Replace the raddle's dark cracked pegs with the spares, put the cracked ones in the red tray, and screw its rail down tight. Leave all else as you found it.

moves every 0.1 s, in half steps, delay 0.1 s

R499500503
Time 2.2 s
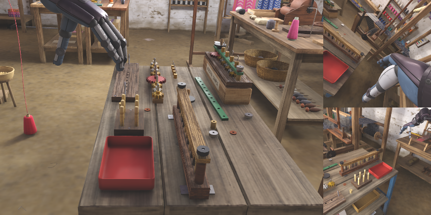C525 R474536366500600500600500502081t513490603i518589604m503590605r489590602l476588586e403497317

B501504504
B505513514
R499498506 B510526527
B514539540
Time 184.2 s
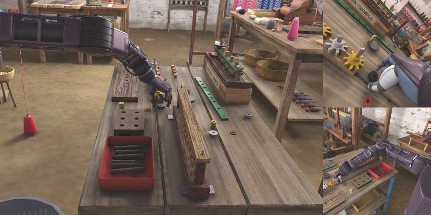C525 R507615497501600501600499506024t513514605i513564606m505537562r492534556l482533550e462542437

Ri500494500
Rt500505500i500494500
Rt500505500i500494500
Rt499506500i500494500
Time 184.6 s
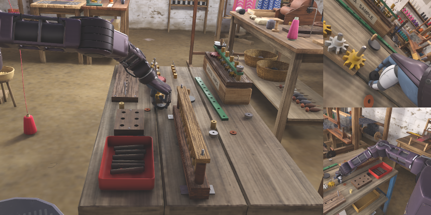C525 R507616497501600501600499506015t513519605i513557606m505537562r492534556l482533550e462543438

Rt500504499i500496499
Rt500508497i501491497m500500499r500500498l500500499
R498498501t502513496i502487495m500500497l500500498
R498490501t502515496i503486496r500500497l501500498
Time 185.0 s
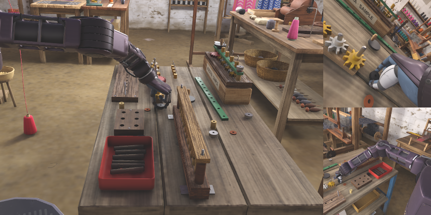C525 R507616497501600501600499506013t512520605i513555605m505537562r492534555l482533550e462543438

R497478502i502487496m500500497l501500498
R496460501m500500497r500500498l501500498
R497446499r500500498l500500498
R499426498500494500500m500500497r500500498l500500498
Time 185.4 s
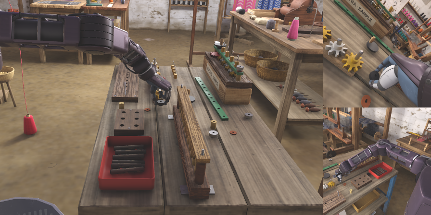C525 R507611498501600501600499506012t513521604i513555605m505537558r492534552l483533547e462541437

R498412494500488500500e498444472
R499402484500476500500m500500498r500500498l500500498e496436457
R499402474498468501500m500500498r500500498
R506408462498464501500
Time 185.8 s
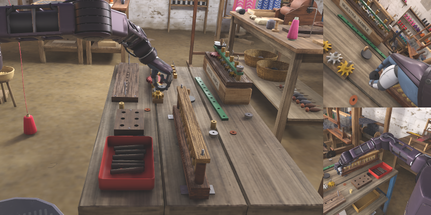C525 R507595496501600501599499516012t513521604i513555605m506537555r492534550l482533545e462531432

R513414455500464500500m500501498r500501498l500501499
R535432455500464500500
R553450460500466500500
R560472472500472500500
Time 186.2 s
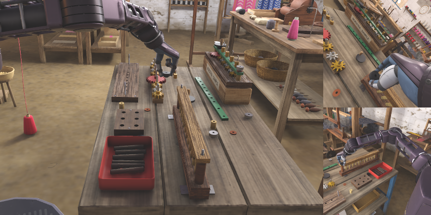C525 R511581487500600500592500539013t513521604i513555605m506538553r492534548l482534544e459523419

R554488481500482500500r499501499l500501499
R540498488500490500500
R526500495
R511500498
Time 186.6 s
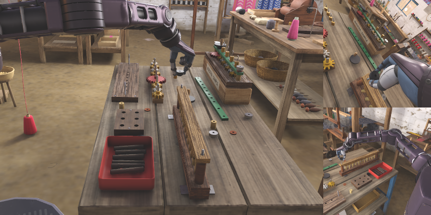C525 R521578484500600501587500549013t513521604i513555605m506538553r491535547l482535543e460525419

hold
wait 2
R500498500
R503500501
R504502502
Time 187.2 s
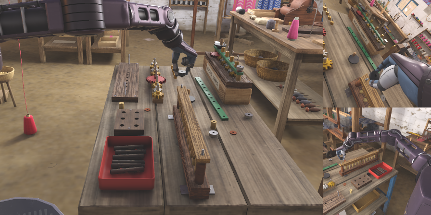C525 R522578483500600501587500549013t513521604i513555605m506538553r491535547l482535543e460526419

R501506502
R498508501
R498510501
R497510502
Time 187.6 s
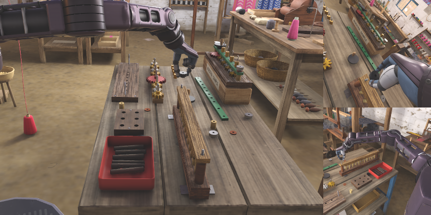C525 R523580483500600501587500549013t513521604i513555605m506538553r491535547l482535543e460527420

R497510502
R496510501
R497510499
R498510501
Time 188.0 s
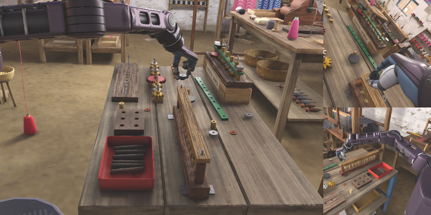C525 R523582483500600501587500549013t513521604i513555605m506538553r491535547l482535543e460528420

R498510501
R498510501
R497510499
R497508499
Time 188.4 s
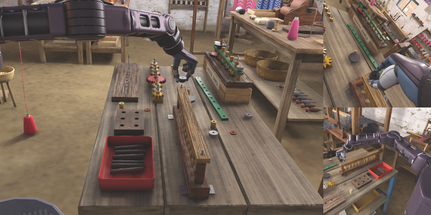C525 R523584483500600501587500549013t513521604i513555605m506538553r491535547l482535543e460529420

R497506502
R497504502
R497504502
R498506501
